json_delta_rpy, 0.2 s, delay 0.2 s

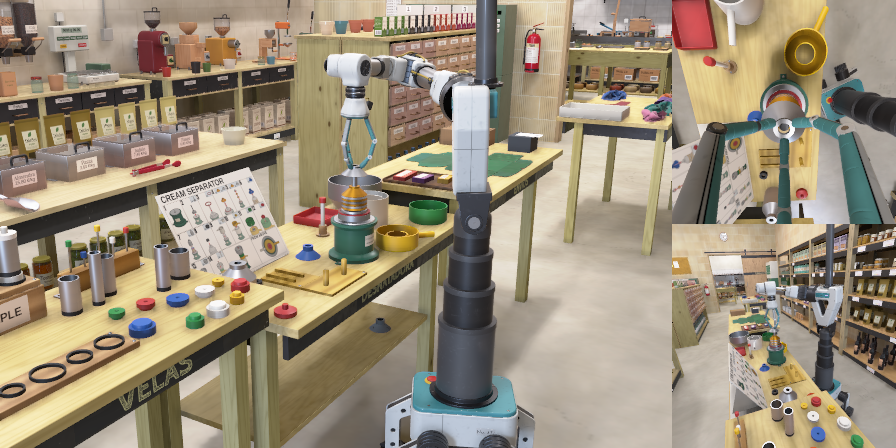R 349 -238 293, 0 0 -100, -57 82 0, 27, tips 0 -21 199, 18 10 199, -16 10 199. Base. Camera 127 1944 773, 12 -95 -29, -99 -13 0

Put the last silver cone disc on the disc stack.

{"arm": {"position": {"x": -0.2, "y": 0.4, "z": -16.1}, "grip": 0.07}}
